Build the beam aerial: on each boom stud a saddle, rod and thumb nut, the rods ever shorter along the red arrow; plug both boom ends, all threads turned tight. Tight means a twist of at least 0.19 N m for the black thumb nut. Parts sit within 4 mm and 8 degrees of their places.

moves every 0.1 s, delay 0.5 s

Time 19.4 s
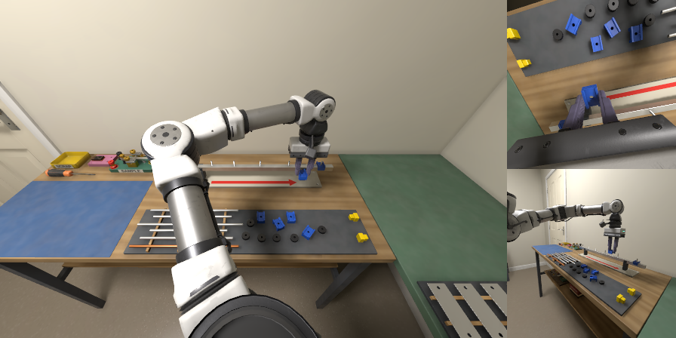C542 R542611368500600499400500501026e461557325 E500542

R498508512
hold
hold
R500500500
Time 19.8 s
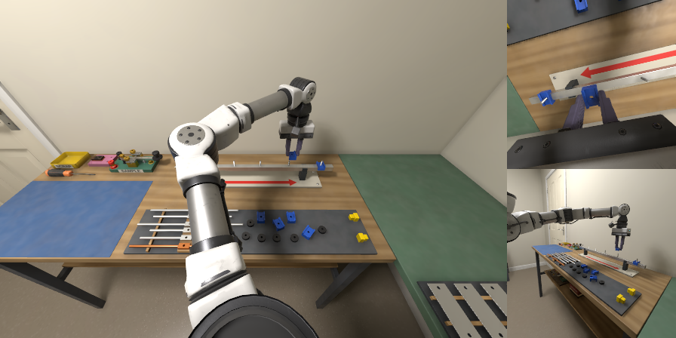C542 R537611392501600499400501501026e470561330 E500542

hold
hold
hold
R500503494
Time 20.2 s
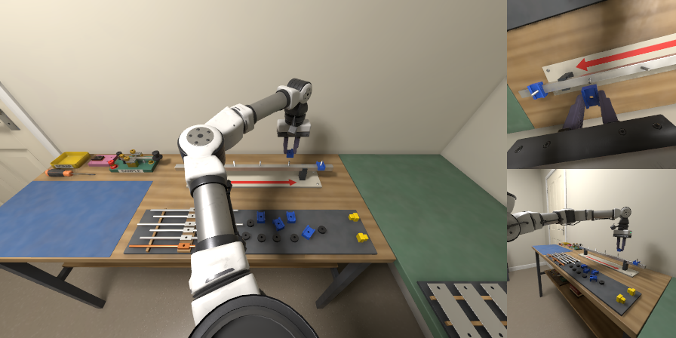C542 R537613397500600500400500501026e474563332 E500542

R500506489
R500508488
R499508492
R500511496
R500513499
R500515500
R500514500
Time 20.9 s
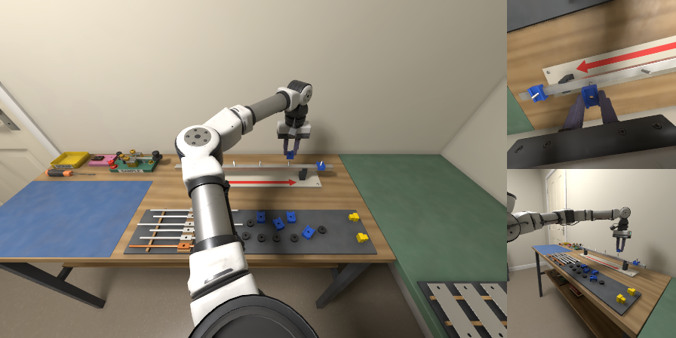C542 R537615395500600500400500501026e472563331 E500542

R500515500
R500513500
R500510500
R500507500
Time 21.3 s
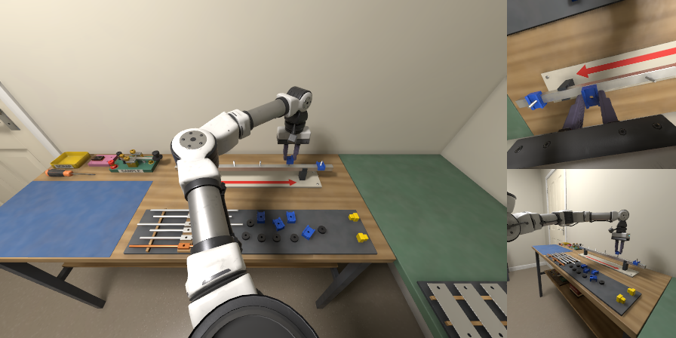C542 R537619392500600500400500501026e470565331 E500542

hold
hold
R500501500500499500512
hold
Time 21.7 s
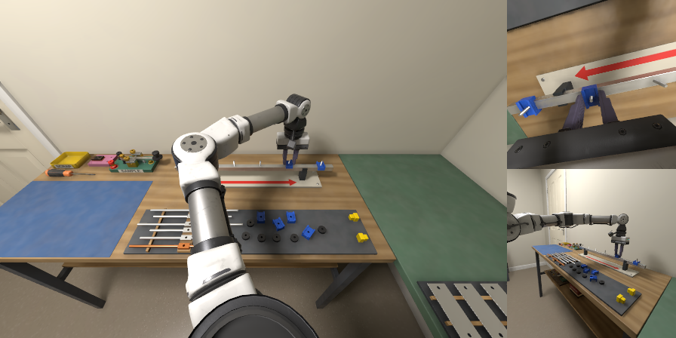C542 R537625392500600500400500501026e469568331 E500542

hold
hold
hold
hold
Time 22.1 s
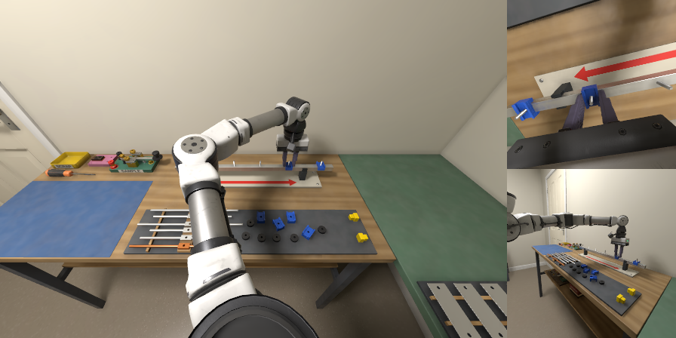C542 R537626392500600500400500501026e469568331 E500542

R500498500
R500489500
R500479497500501500500
R502472482500505500500
R505473464500510500500
R507482448500514501500
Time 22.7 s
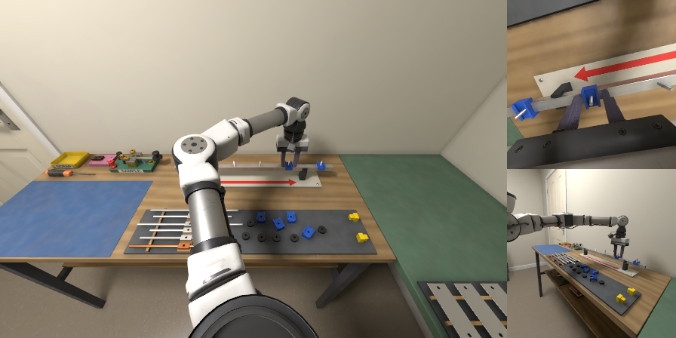C542 R537626392500600500400500500038e469568331 E500542

R508492440500516501500
R508499436500517500500
R508501436499518500500e481494488
R509504435499520500500
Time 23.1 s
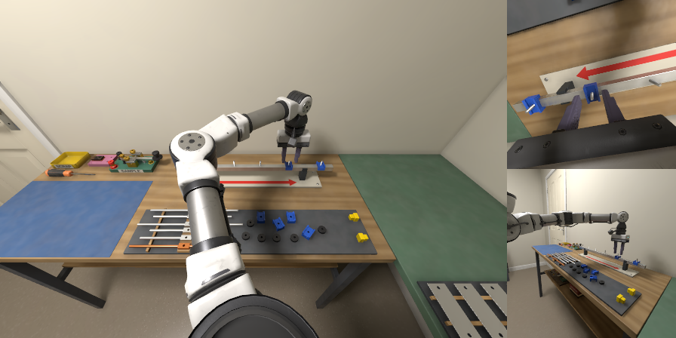C542 R537618388501600500400501504038e466563329 E500542

R509507436499520500500
R509515438499519500500
R508522442499518500500
R506532454499517500500
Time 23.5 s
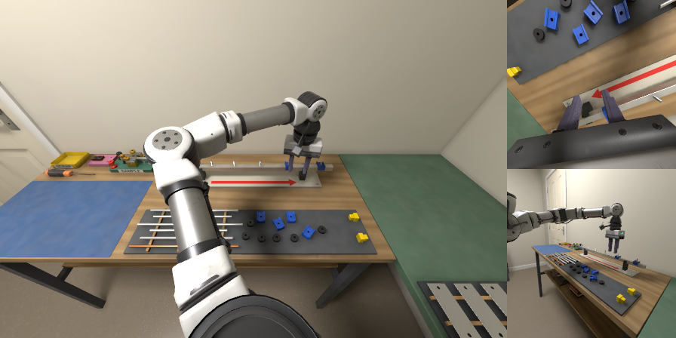C542 R540614367500600501403500524038e459560325 E500542

R505538468499515500500
R503535483499511500500
R502525493500507500500
R500513499
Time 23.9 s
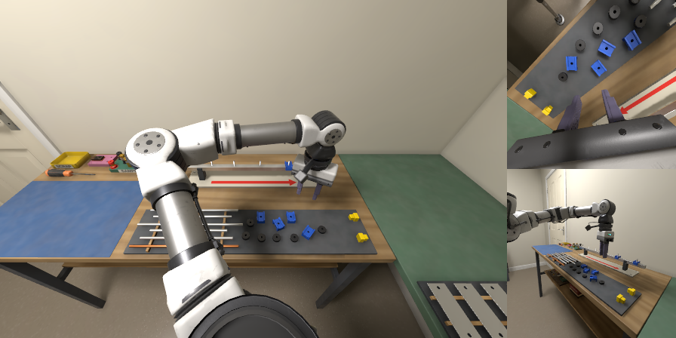C542 R544618339500600501414500551038e454561322 E500542

hold
hold
hold
hold
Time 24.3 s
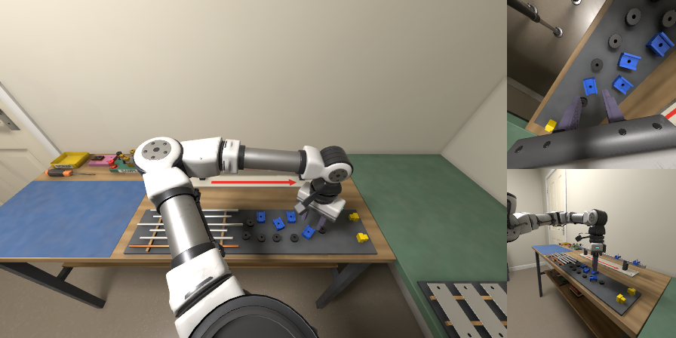C542 R545630328500600500425500566038e455566324 E500542

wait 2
R500505500
R501510500
R501515500
R500516501
R500514500
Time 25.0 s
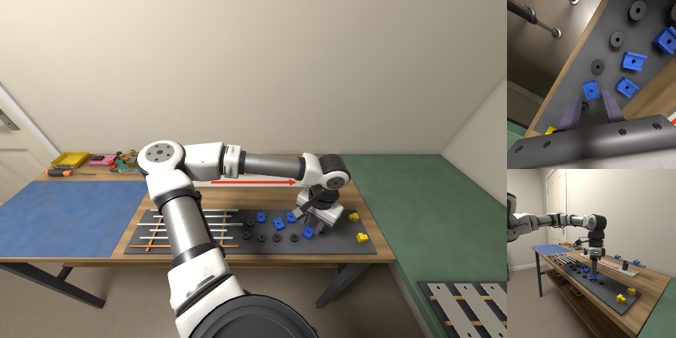C542 R545634327500600500426500568038e455568324 E500542

R500509500500500500479
R500504500
hold
hold
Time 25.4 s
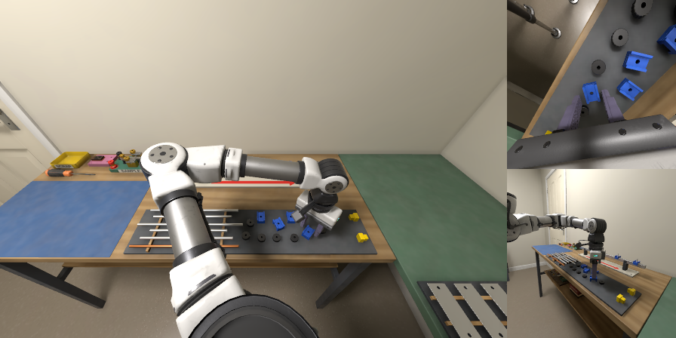C542 R545638327500600500426500568038e455569325 E500542

hold
R500500500
hold
hold
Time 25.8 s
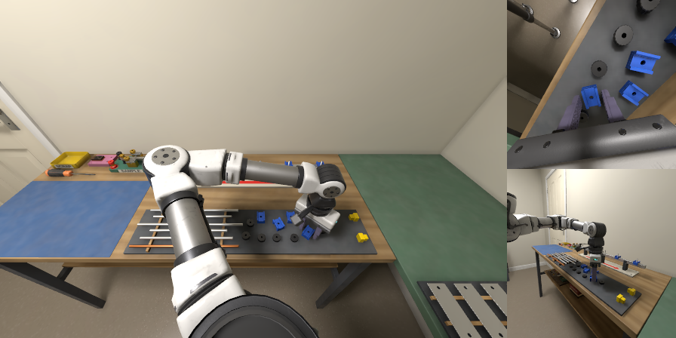C542 R545641327500600500426500568038e456571325 E500542

R500489500
R499476501500499500500
R497458504500495500500
R494448510500492500500
R488447522500489500500
R481454535499487500500
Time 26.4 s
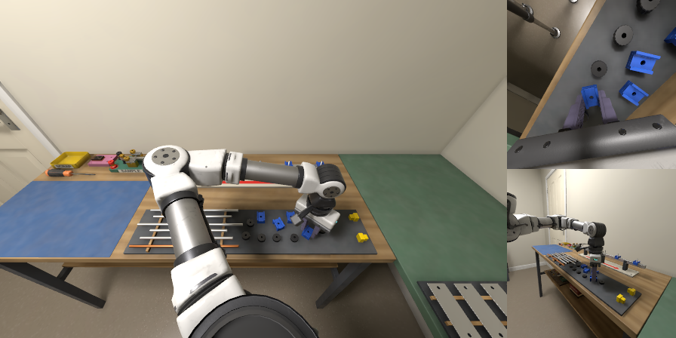C542 R545641327500600500426500568026e456571325 E500542

R475467547499486500500
R471478553500485500500
R469489557501484500500
R469496558501483500500
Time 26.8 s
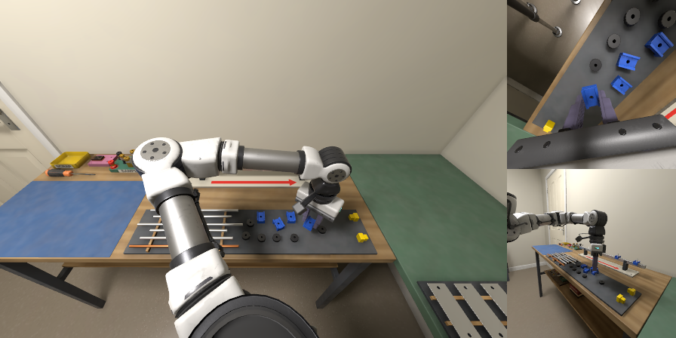C542 R544624330500600501421500562026e453562321 E500542

R469500558500483500500
R469501558500484500500
R468501558501485500500
R469501558501486500500
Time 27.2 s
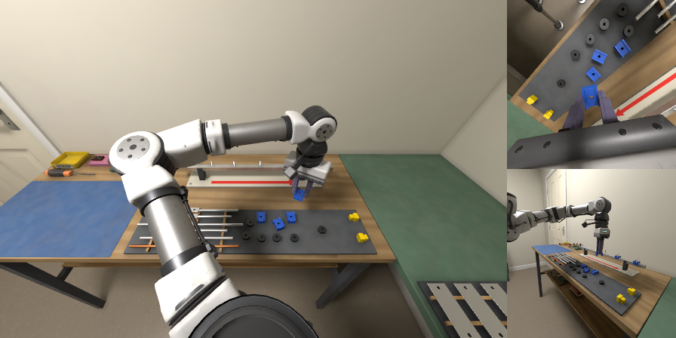C542 R535612346500600499412500547026e449559318 E500542

R471501554501486500500
R474502549501488501500
R481506535501491501500
R489509521501494501500
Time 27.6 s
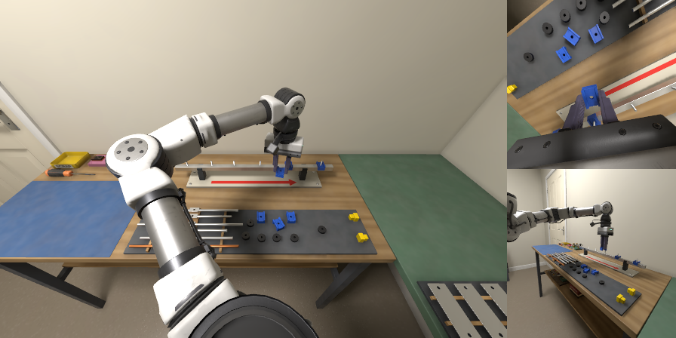C542 R523611370500600499403501526026e449560318 E500542

R496507510
hold
hold
hold
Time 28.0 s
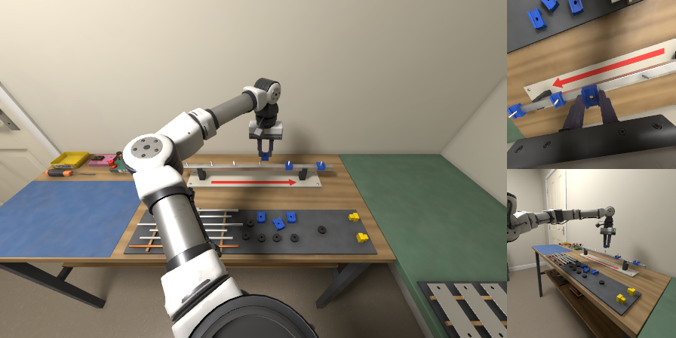C542 R511611391501600499400501507026e453562322 E500542

hold
hold
hold
R500503493
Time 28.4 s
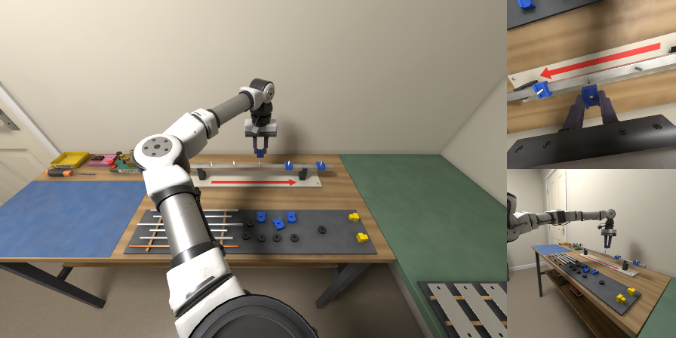C542 R508613397500600500400500502026e455563323 E500542

R500507488500499500500
R500509487
R500509491499499499500
R500510496
R500513499
R500514500
R500515500
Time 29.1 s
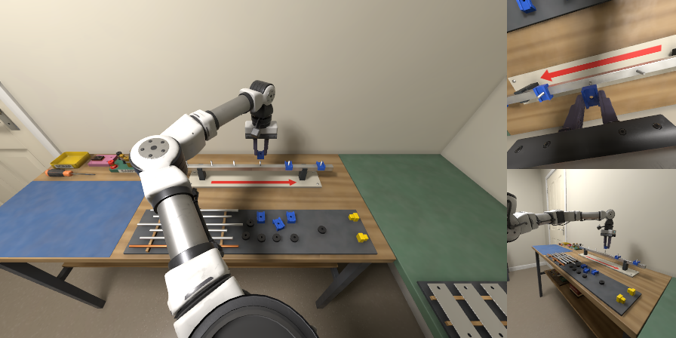C542 R508615394500600501400500501026e452564322 E500542

R500514500
R500513500
R500509500
R500506500
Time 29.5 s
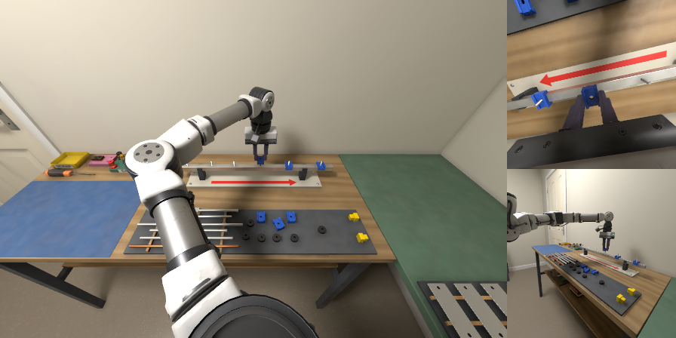C542 R508620392500600499400500500026e451567322 E500542

R500503500
hold
hold
R500502500500500500512
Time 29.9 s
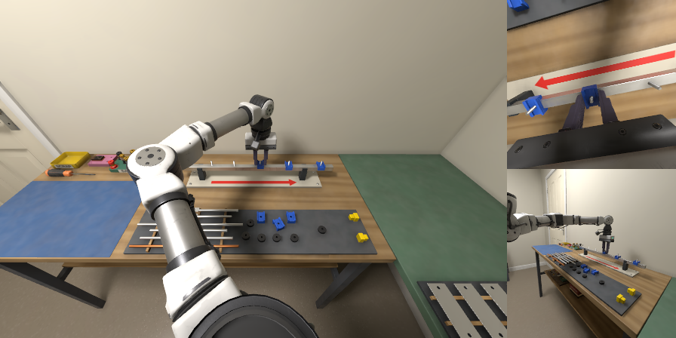C542 R508625392500600500400500500026e451569322 E500542

hold
hold
hold
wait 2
R500494500
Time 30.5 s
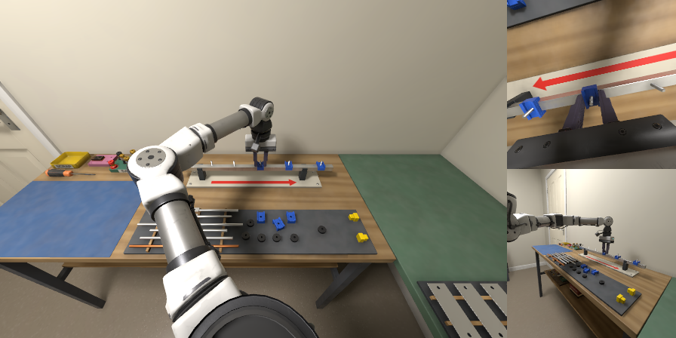C542 R508626392500600500400500500026e451569322 E500542

R500483500
R505473490
R514471472
R522478455
R528488445e489484487
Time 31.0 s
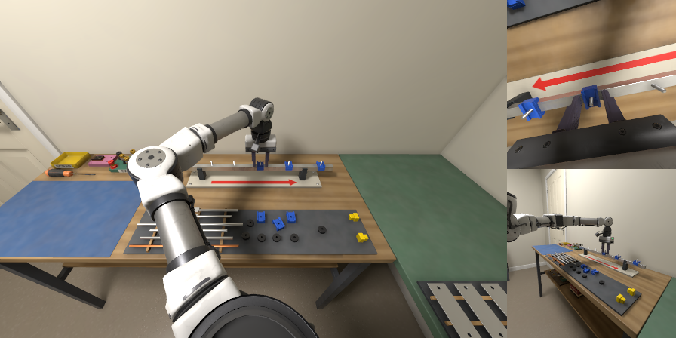C542 R508626392500600500400500500038e451569322 E500542

R530498441
R530503440
R530510440499501500500
R530517442
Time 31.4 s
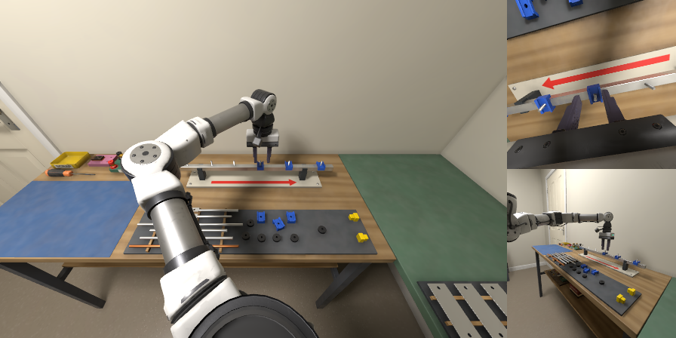C542 R510618388500600500400500500038e450565320 E500542

R526526449
R520536461499500500500
R513539475
R506533488
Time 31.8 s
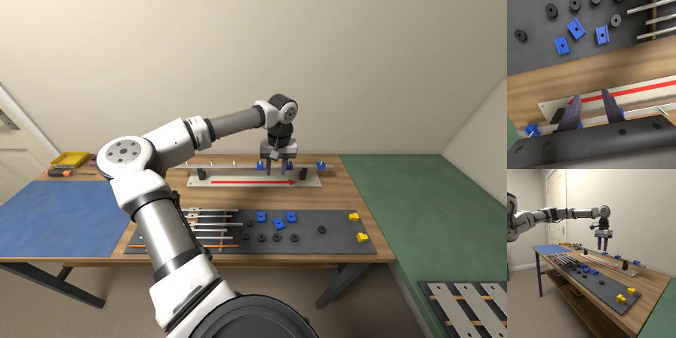C542 R523615362500600501400500500038e445559315 E500542

R502520496
hold
R500502500
hold
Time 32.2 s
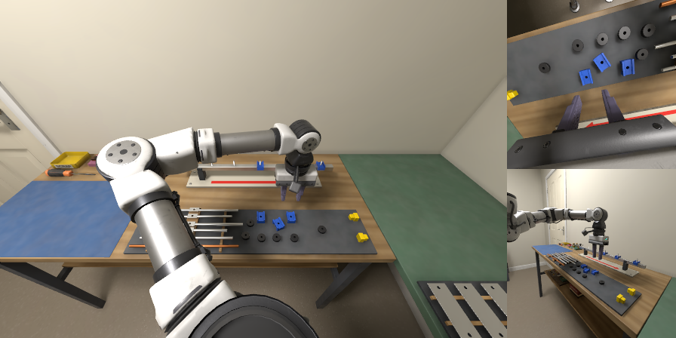C542 R532624345500600500400500501038e446561316 E500542

hold
hold
hold
hold
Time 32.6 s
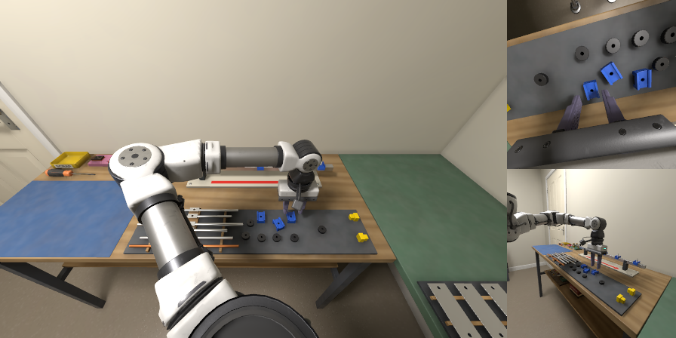C542 R533634342500600500400500501038e446565318 E500542

R500505500
R500510500
R500515500
R500515500
R500513500
R500508500500500500479
R500504500
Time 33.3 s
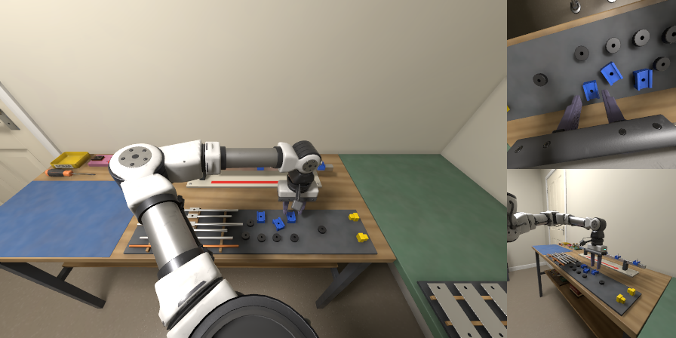C542 R533636342500600500400500501038e446566318 E500542

hold
hold
hold
hold
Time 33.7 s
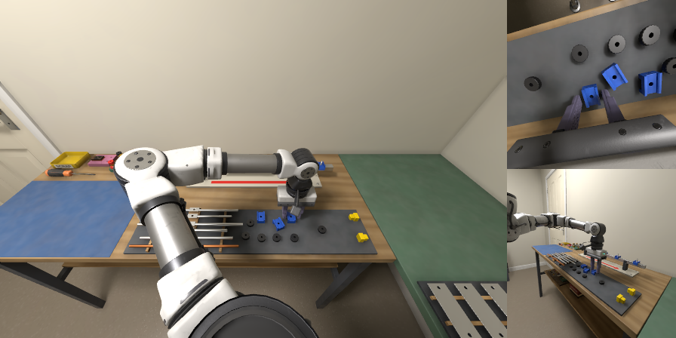C542 R533641342500600500400500501038e446568319 E500542

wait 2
R500489500
R499476501
R497460503
R493450507
R484448517
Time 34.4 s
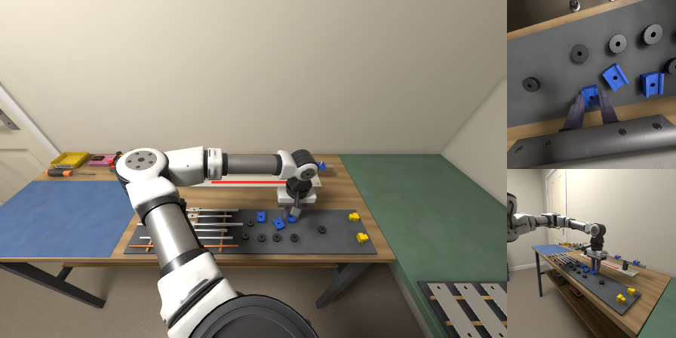C542 R533641342500600500400500501026e447569319 E500542

R474454527
R465466537500500500500
R460478542
R458488545
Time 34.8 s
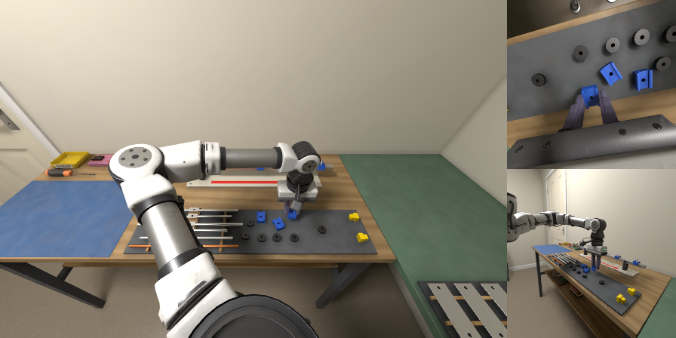C542 R532630342500600500400500501026e446562316 E500542

R457495546
R456499547
R456500547
R456500547501500500500
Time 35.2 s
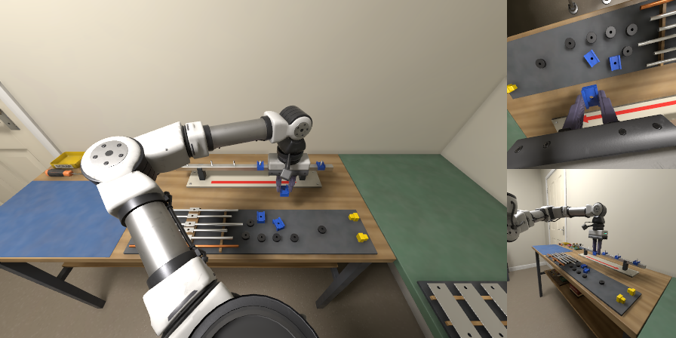C542 R524614352500600500400500501026e442558312 E500542

R457501546
R459502543
R465502539
R476506528
